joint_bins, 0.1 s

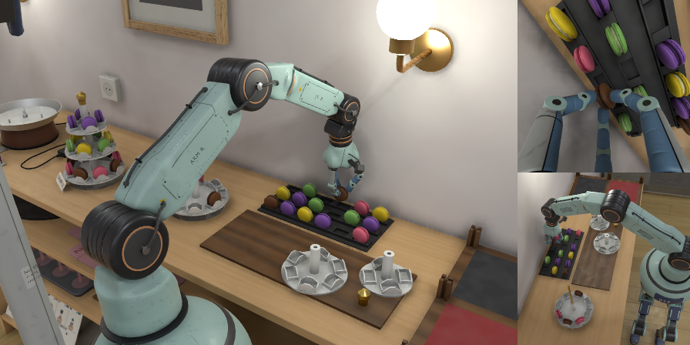R joints 98 53 68 12 53 -135, -112 -667 922, 0 -14 -99, 86 50 -7, 22, tips 0 -21 146, 17 9 147, -16 8 146. Torso joints 263. Base. Camera -681 469 1656, 53 -70 -48, -80 -59 -1

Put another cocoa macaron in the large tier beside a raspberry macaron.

124 118 141 127 125 133 13 128 128 128 128 128 128 128 128 128 128 128 128 128
